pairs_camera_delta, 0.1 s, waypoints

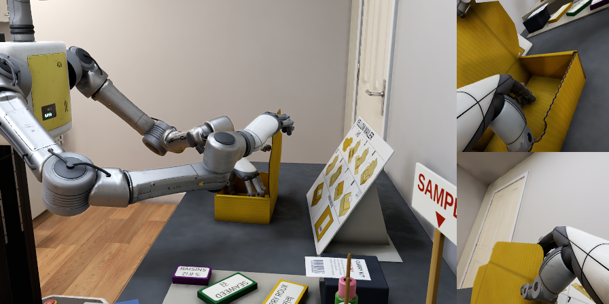R 123 -40 1220, 42 28 87, 60 -80 -3, 47, tips 13 19 134, 24 82 135, 7 83 135, -11 83 131. L 41 151 1364, 2 97 25, -70 -17 69, 82, tips 11 -3 134, 25 -98 136, 6 -103 135, -12 -100 132. Base. Camera 1275, -1 -97 -26

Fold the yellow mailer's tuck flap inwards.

R: position x=+0 y=+1 z=+1 rotation rx=-1.1 ry=+1.5 rz=-4.8 grip=+1 thumb thumb_x=+0 thumb_y=+1 thumb_z=+0 index index_x=+0 index_y=+0 index_z=+0 middle middle_x=+0 middle_y=-1 middle_z=+0 ring ring_x=+0 ring_y=-1 ring_z=+0 | L: position x=-1 y=+10 z=+4 rotation rx=+0.2 ry=-0.1 rz=+0.6 grip=-21 thumb thumb_x=+1 thumb_y=-17 thumb_z=+0 index index_x=-1 index_y=+7 index_z=+0 middle middle_x=+0 middle_y=+6 middle_z=+0 ring ring_x=+0 ring_y=+0 ring_z=+0 | base forward=+0 left=+0 turn_left=+0.0
